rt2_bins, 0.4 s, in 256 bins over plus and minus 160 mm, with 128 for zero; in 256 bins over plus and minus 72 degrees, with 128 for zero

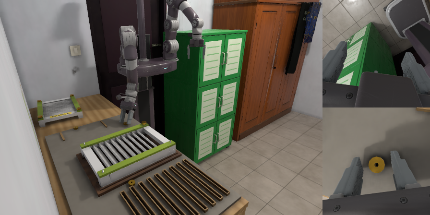R 346 -393 35, 26 -45 -85, -92 -38 -7, 47. L 327 210 354, 0 0 -100, -71 -70 0, 94. Base. Camera 1368 -841 592, -75 53 -39, 58 81 -2

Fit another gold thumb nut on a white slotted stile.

0 129 128 128 153 134 133 126 128 128 128 128 128 128 0 128 128 128
